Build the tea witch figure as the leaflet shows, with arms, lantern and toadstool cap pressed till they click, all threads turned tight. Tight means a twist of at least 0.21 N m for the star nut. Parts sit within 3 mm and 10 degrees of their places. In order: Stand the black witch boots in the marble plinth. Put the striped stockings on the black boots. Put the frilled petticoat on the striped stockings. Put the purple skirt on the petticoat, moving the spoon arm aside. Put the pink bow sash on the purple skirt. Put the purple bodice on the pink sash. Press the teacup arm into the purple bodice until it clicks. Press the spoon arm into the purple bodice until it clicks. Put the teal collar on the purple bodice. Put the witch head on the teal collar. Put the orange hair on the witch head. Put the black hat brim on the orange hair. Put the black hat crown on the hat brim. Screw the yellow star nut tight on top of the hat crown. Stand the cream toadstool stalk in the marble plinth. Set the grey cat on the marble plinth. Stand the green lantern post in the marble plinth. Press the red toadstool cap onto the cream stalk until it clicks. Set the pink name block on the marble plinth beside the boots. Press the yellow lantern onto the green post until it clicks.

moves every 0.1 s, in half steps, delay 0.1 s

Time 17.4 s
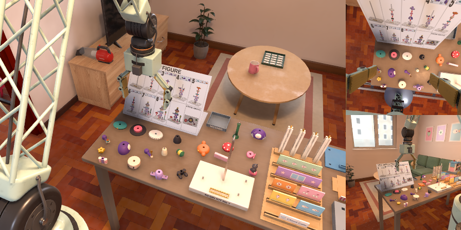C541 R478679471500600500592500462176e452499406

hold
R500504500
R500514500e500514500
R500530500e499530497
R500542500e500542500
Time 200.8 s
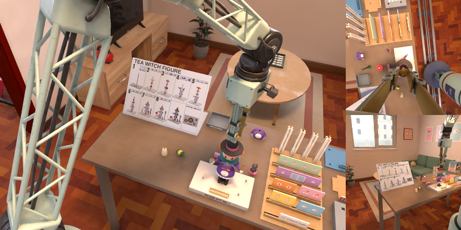C541 R560663413500600500438499421029e474519359

R501500498501580498500
R501500498500580500500
R501500498500578500500
R500500500501578498500
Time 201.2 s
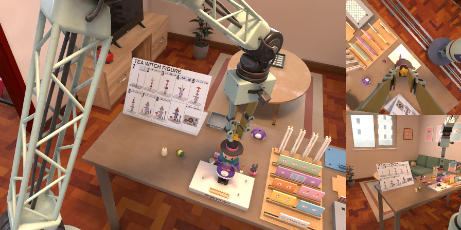C541 R560663412500600500402500478029e474519359

R500500500500580500500
R500500500500580500500
R498500499500578500500
R498500499500570500500
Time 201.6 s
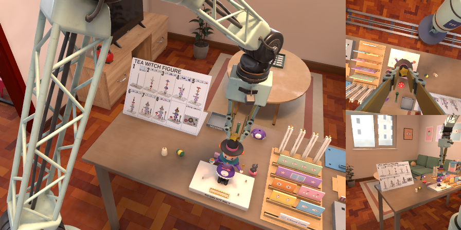C541 R560663412500600500405500531029e474519359

R498500499500552500500
R500500500500526500500
hold
hold
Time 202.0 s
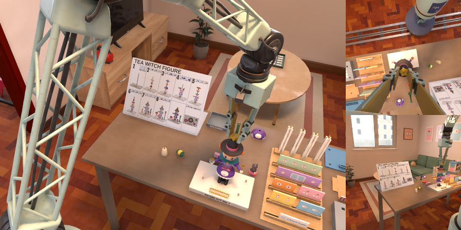C541 R560663412500600500424500565029e474519359

R500500500500500500514
hold
hold
hold
hold
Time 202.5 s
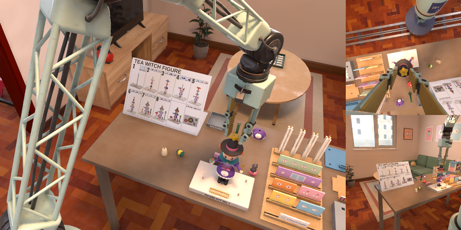C541 R560663412500600500424500565044e474519359

hold
R500500500500496500500
R497500501500474500500
R496500502500450500500
R499500502500432500500
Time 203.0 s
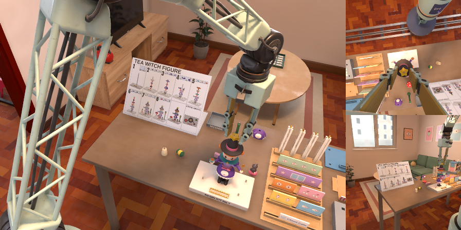C541 R560664412500600500419500559044e474519359

R500500500500424500500
R500500500500422500500
R500500500500420500500
R500500500500420500500
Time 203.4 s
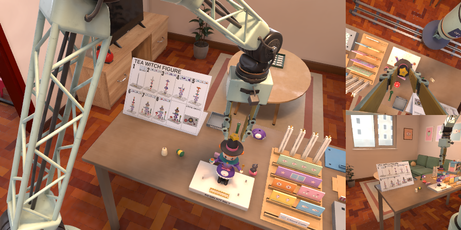C541 R560663412500600500400500507044e474519359

R500500500500420500500
R500500500500420500500
R500500500500422500500
R500500500500422500500
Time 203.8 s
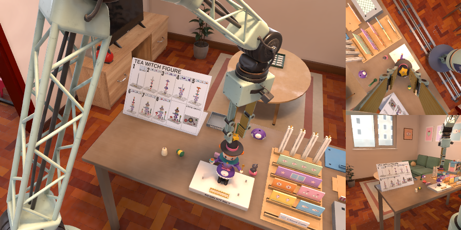C541 R560663412500600500411500455044e473519359

R500500500500420500500
R500500500500420500500
R500500500500420500500
R500500500500420500500
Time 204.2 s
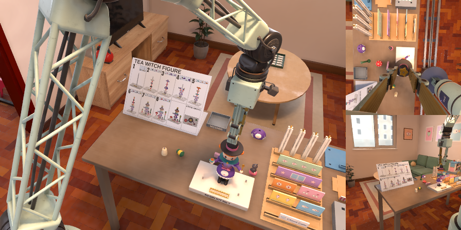C541 R560663412500600500460500409044e473519359

R500500500500422500500
R500500500500420500500
R500500500500420500500
R500500500500420500500
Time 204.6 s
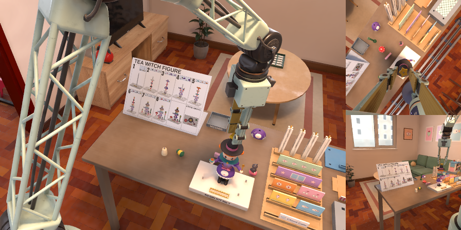C541 R560663412500600500512500401044e473519359

R500500500500422500500
R500500500500422500500
R500500500500420500500
R500500500500420500500
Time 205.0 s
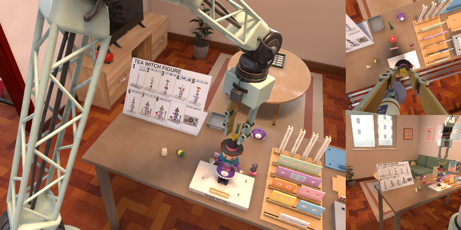C541 R560663412500600500567500425044e473519359

R500500500500420500500
R500500500498422499500
R500500500498422499500
R500500500500420500500
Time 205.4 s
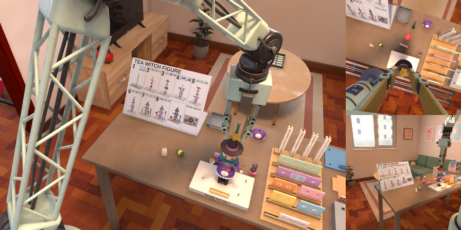C541 R560663412500600500597500477044e473519359

R501500498500420500500
R500500500500420500500
R500500500500422500500
R500500500500422500500
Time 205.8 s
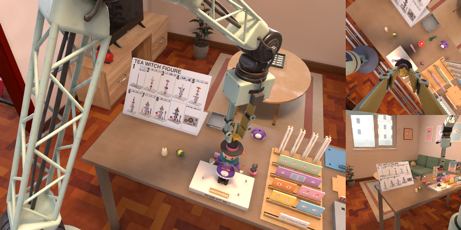C541 R560663412500600500590500545044e473519359

R500500500500420500500
R500500500500420500500
R500500500500420500500
R499500502500420500500
